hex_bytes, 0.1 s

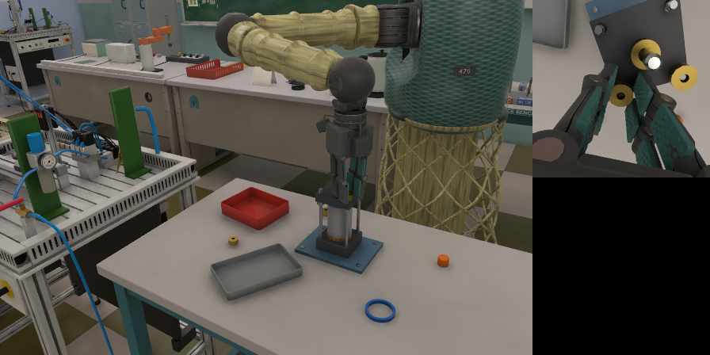R 149 429 834, 0 100 1, 93 0 37, 22. Base. Camera 607, -2 43 90, 100 5 0

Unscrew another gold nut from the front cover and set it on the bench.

8008008008037FE598E95800800800
